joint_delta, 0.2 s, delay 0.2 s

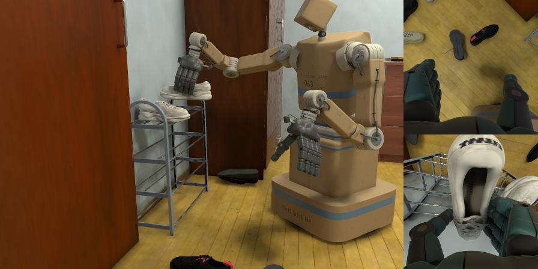R joints 48 74 98 -114 109 144, 611 -511 711, 25 -15 -96, 59 81 3, 70, tips 0 -52 180, 43 44 184, 14 44 184, -14 44 184, -43 44 184. L joints 19 11 130 7 -105 101, 525 242 467, 42 0 -91, 0 -100 0, 156, tips 0 97 180, 43 -93 183, 14 -93 183, -14 -93 183, -43 -93 183. Torso joints 133. Camera 1498 1263 894, -47 -85 -22, -87 49 -2

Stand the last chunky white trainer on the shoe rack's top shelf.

R474478417436470490485t500528495i500488498m500488498r500488498l500488498 L499501500501501500500
